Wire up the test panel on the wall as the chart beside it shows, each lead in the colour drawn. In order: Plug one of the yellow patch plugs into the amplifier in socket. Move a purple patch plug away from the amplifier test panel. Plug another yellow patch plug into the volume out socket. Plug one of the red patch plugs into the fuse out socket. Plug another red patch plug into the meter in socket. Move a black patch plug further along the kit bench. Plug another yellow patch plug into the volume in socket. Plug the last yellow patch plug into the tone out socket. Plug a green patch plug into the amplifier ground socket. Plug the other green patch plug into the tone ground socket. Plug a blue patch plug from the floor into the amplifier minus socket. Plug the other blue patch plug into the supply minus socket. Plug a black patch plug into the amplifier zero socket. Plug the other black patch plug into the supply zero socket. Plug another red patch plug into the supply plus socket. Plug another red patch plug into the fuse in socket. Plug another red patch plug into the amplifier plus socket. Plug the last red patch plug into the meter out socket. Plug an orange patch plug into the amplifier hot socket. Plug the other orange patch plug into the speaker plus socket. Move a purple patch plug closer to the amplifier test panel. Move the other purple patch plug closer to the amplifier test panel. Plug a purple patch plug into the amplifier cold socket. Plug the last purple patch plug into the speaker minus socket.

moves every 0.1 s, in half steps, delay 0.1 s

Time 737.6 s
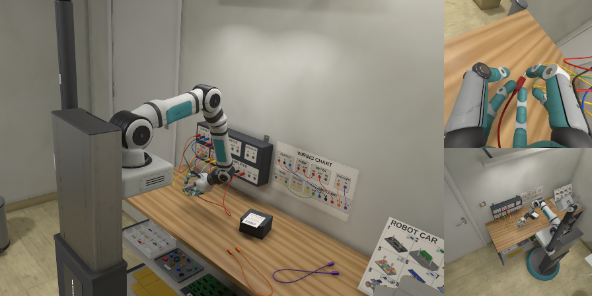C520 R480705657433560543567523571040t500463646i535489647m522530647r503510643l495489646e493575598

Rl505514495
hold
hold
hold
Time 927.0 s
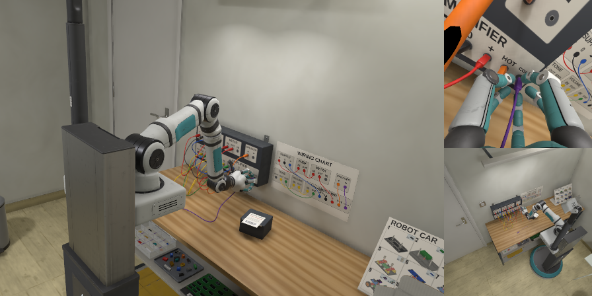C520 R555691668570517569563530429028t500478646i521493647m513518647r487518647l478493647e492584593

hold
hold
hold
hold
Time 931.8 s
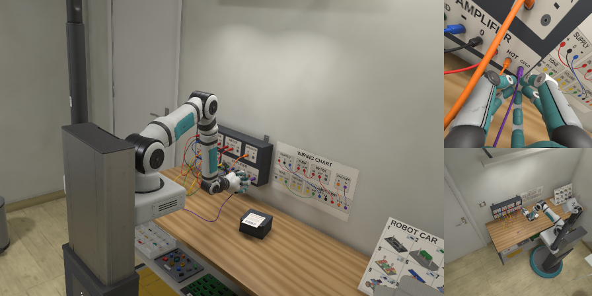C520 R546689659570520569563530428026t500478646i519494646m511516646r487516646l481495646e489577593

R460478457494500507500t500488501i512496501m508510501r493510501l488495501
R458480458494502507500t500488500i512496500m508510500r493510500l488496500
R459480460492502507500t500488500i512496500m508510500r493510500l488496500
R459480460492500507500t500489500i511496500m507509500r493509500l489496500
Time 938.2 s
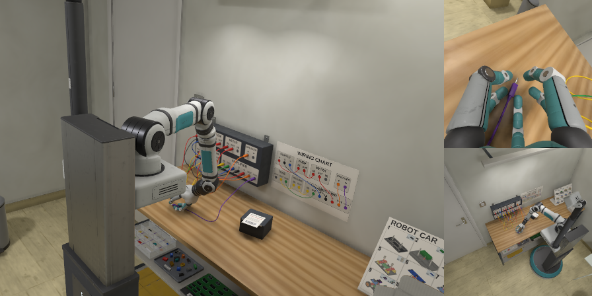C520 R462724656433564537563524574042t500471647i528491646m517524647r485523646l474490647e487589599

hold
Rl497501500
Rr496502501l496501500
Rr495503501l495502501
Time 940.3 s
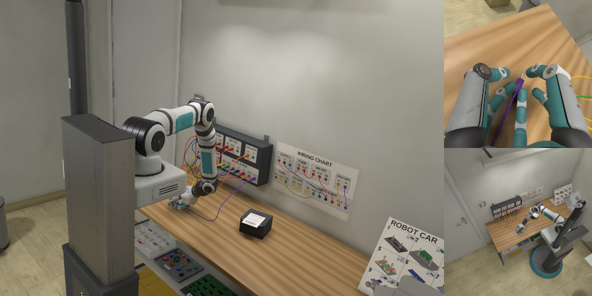C520 R462725657432564536563524574041t500464647i535488646m521530647r501512645l494490644e487590600

hold
hold
Rt500483500i492503500
hold
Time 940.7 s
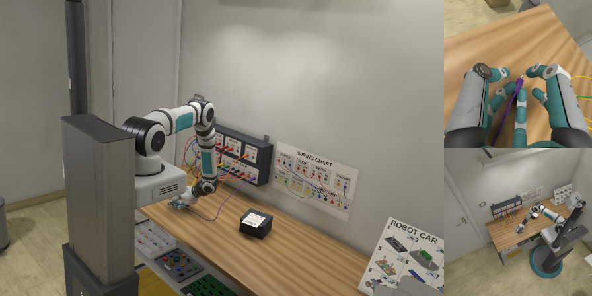C520 R462725657432564536563524574043t500460647i534489646m521530647r501512645l494490644e487590600

hold
hold
hold
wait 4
R499484498
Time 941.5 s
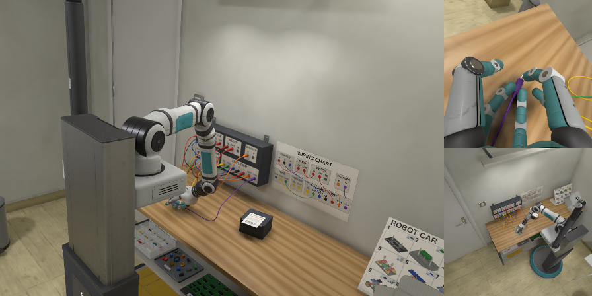C520 R462725657432564536563524574052t500447647i527491646m521530647r501512645l494490644e487590600

R499468498
R501452497
R501444497
R499440498
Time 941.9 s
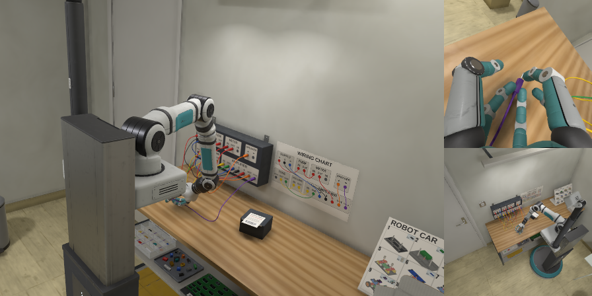C520 R462717657433564536563524574052t500447647i527491646m521530647r501512645l494490644e487581599

R499444498
R499458498
R499472496
R499486496
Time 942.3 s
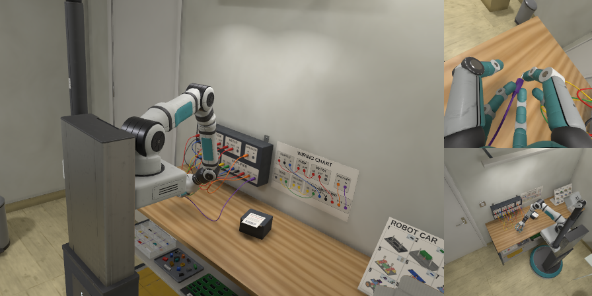C520 R462707657433564536563524574052t500447647i527491646m521530647r501512645l494490644e486573597

hold
hold
R501498497
R501496497500502500500
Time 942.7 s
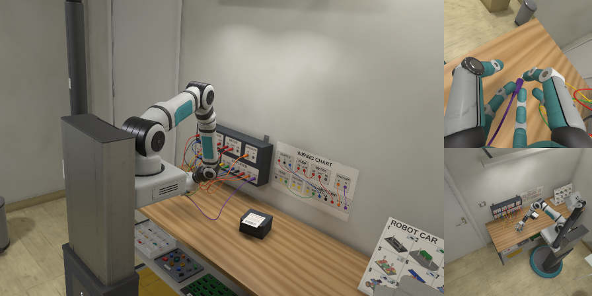C520 R462706657432564536563524574052t500447647i527491646m521530647r501512645l494490644e486572597

R506484498500506500500
R512468498503512501500
R523454498503526501500
R533444498504540500500
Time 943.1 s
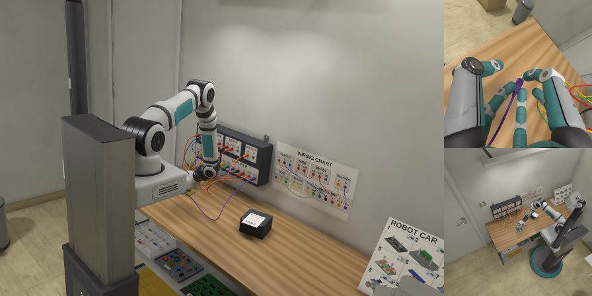C520 R464702657435564542568524569052t500447647i527491646m521530647r501512645l494490644e487566595

R545438496504550499500
R557436491502556495500
R563436491501558491500
R565440490501558491500
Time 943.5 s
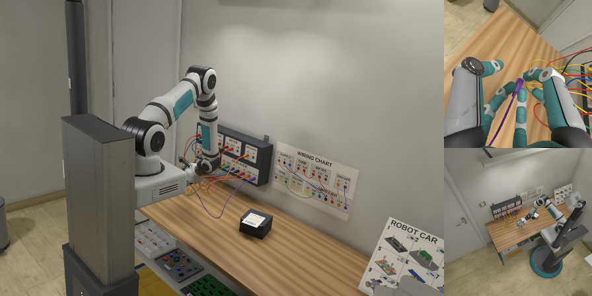C520 R476688657458564565590521538052t500447647i527491646m521530647r501512645l494490644e485549587

R565444490500558489500
R566446492499556487500
R564448493498554488500
R566452492498552490500
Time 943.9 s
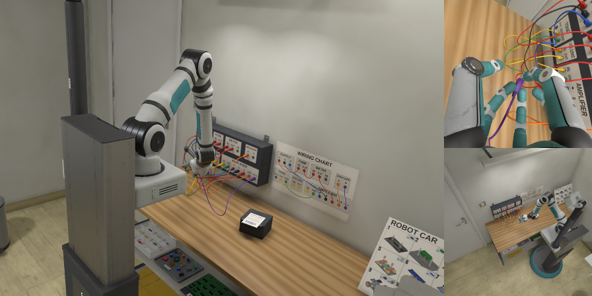C520 R492676656495566575599513496052t500447647i527491646m521530647r501512645l494490644e479536580

R566456494499550492500
R566458494498550494500
R566460494499552498500
R564464495501552502500
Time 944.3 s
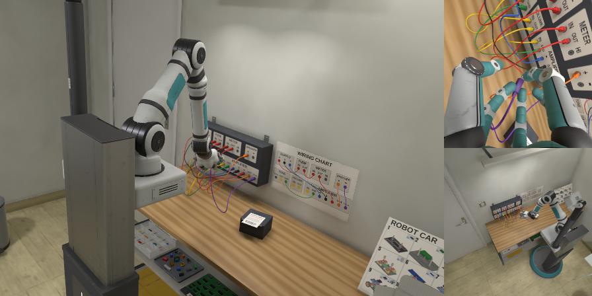C520 R507667654526567570591508458052t500447647i527491646m521530647r501512645l494490644e474530576

R565468497500552506500
R568470498502552510500
R565476501505548513500
R563482508507544512500
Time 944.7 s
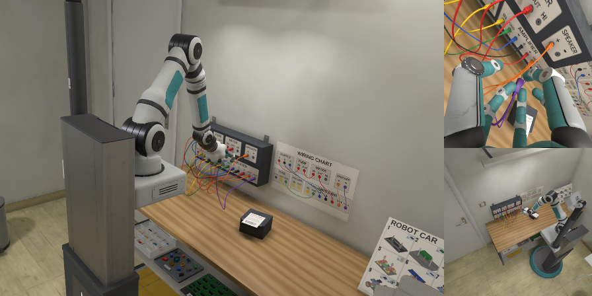C520 R522661653546569556567514427052t500447647i527491646m521530647r501512645l494490644e473528574

R560490518506532511500
R556498528505520509500
R554504535502512506500
R550506541
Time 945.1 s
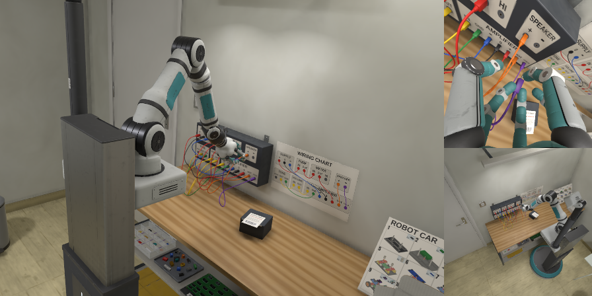C520 R536660658552571548549522415052t500447647i527491646m521530647r501512645l494490644e477532577

R543506539
R538506533502500499500
R528504524
R518502513
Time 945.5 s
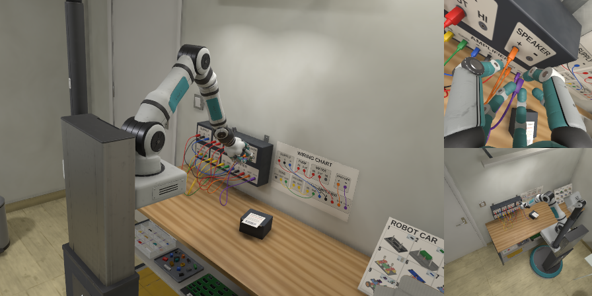C520 R545662667552571547548522415052t500447647i527491646m521530647r501512645l494490644e481539581

R508498505
hold
hold
R499498496
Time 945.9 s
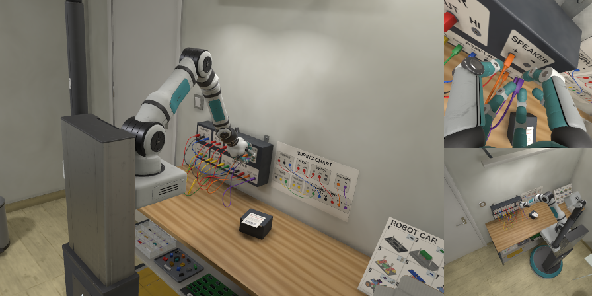C520 R547662669552571547548522415052t500447647i527491646m521530647r501512645l494490644e482539582

hold
hold
hold
hold
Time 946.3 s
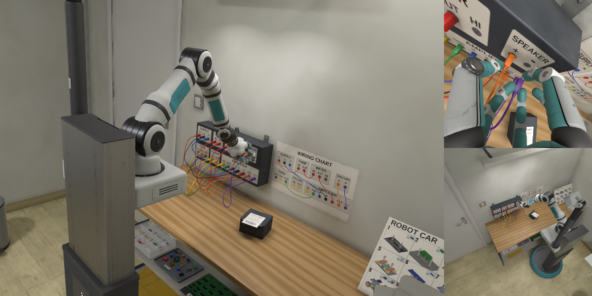C520 R546662669552571547548522415052t500447647i527491646m521530647r501512645l494490644e482539582

R504496500
R508496505500498500500
R509496507
R509494507
